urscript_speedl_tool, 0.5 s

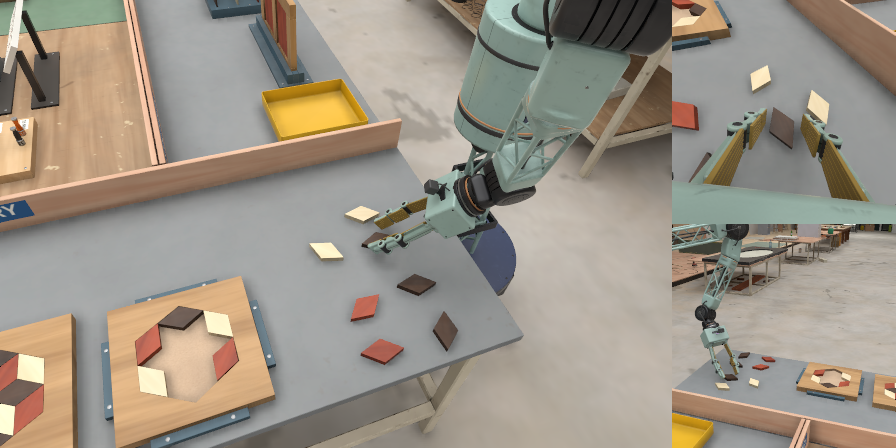R 157 891 732, -66 73 16, 23 0 97, 70. Base. Camera 928, 4 76 65, 100 -5 0

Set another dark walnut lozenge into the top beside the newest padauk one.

speedl(in_tool([0.000, 0.000, 0.000, 0.00, 0.00, 0.00]), a=5)
rq_move(226)
set_base([0.000, 0.000, 0.000])
